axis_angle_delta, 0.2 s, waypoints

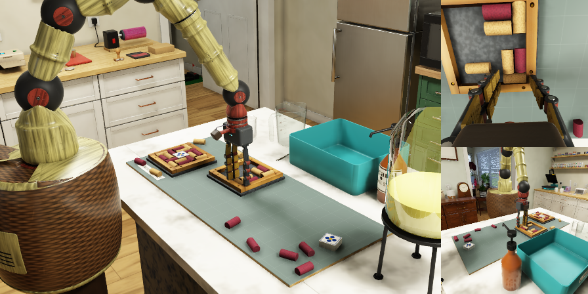R 439 -383 54, 0 0 -100, -37 -93 0, 56. Base. Camera -879 -1191 832, 76 51 -40, 54 -84 -5

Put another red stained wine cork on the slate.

position: -0.1 -0.1 0.7; rotation: -0.65 -0.74 -0.15 0.1
base: 0.0 -0.1 0.0
